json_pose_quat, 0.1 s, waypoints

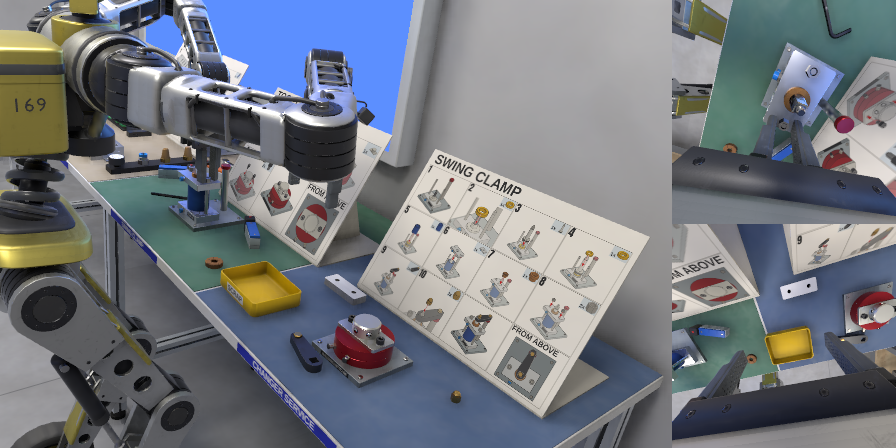R 341 -260 197, 0 0 -100, 0 -100 0, 108. L 294 56 115, 0 0 -100, 97 24 0, 22. Base. Camera -252 -1067 567, 58 71 -40, 80 -58 12
{"right": {"position": [0.341, -0.260, 0.197], "rotation": [0.000, -1.000, 0.001, -0.002], "gripper": 0.108}, "left": {"position": [0.294, 0.056, 0.115], "rotation": [0.000, -0.616, -0.788, -0.001], "gripper": 0.022}, "base": [0.000, 0.000, 0.000]}

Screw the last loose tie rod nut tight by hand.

{"right": {"position": [0.341, -0.261, 0.197]}, "left": {"rotation": [0.000, -0.614, -0.789, -0.001], "gripper": 0.019}}
